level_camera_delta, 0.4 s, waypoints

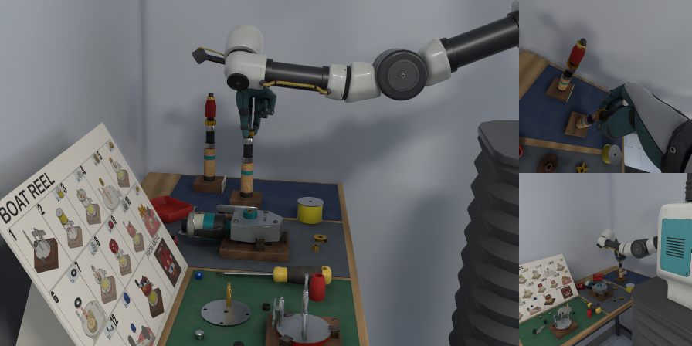R -10 353 1405, 0 100 0, 28 0 96, 22, tips 16 28 125, 24 64 125, 6 65 125, -10 42 57, -22 42 52. Base. Camera 1334, 1 31 95, 100 -4 0

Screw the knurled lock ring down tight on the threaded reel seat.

R501500500500440500507t500498500i500504500m500504500r501499501l501498502 B500500500
